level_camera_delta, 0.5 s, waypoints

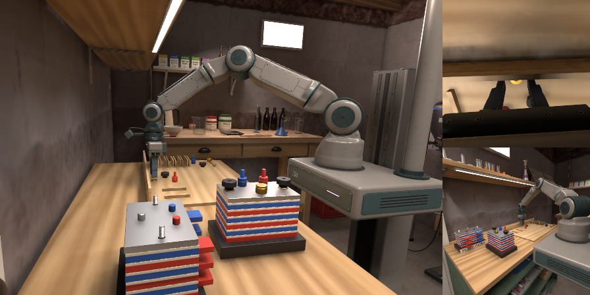R -240 280 1012, 0 100 0, -34 0 94, 36. Base. Camera 1180, 1 17 99, 100 -4 0

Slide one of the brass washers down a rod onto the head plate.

R501520500500501500500 B500500500
